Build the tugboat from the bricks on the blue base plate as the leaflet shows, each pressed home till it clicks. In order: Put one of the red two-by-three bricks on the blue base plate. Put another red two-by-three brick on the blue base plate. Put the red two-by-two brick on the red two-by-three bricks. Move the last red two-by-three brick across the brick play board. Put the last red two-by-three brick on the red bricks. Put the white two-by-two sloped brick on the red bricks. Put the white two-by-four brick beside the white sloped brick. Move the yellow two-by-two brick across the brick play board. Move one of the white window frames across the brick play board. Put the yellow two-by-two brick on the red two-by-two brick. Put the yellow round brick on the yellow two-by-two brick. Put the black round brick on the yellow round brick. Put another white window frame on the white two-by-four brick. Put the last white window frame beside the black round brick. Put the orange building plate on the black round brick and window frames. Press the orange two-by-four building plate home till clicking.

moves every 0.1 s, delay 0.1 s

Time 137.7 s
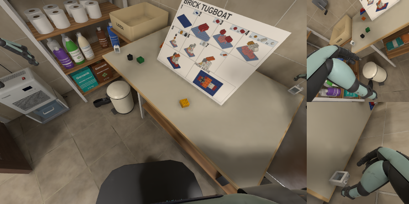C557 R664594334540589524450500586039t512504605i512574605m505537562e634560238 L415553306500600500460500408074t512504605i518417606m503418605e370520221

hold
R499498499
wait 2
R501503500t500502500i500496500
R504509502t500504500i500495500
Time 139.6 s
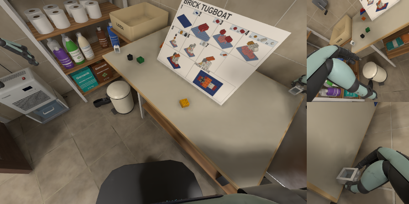C557 R668603336540589524450500586018t513516605i513557606m505537562e633565242 L415553306500600500460500408074t512504605i518417606m503418605e370520221

R500483498t501515496i502485495m500500497e502477498 L500484497501500500500e500487499
R499476498t501517496i502485495e502466499 L500477497e499481499
R499473498t501517496i502485495m500500497e502463500 L499475497e498481502
R499475498e501464501 L499477499e497485505
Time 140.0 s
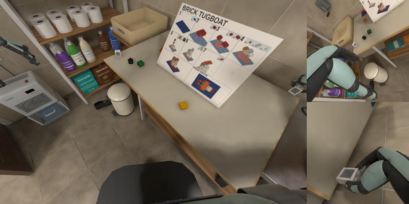C556 R668602338541588524450500586017t513517604i513556605m505537560e633560242 L415552307500600501460501408074t512504605i518417606m503418605e370519221

R499481500m500500497e501468502 L499482501e497488506
R499490501e500475503 L499490502499500500500e497493505
Re500485503 L499498501e498499504
Rm500500498
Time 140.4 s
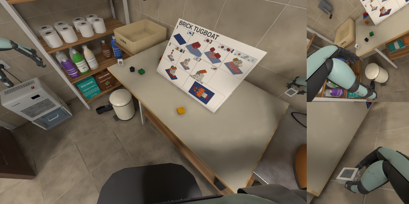C554 R667604344541588524450500586016t513517604i513556605m505537557e633557249 L414554313500600500460500408074t512504605i518417606m503418605e368524229

R500498498
R500497498
Rm500500498
R495497497500499500500
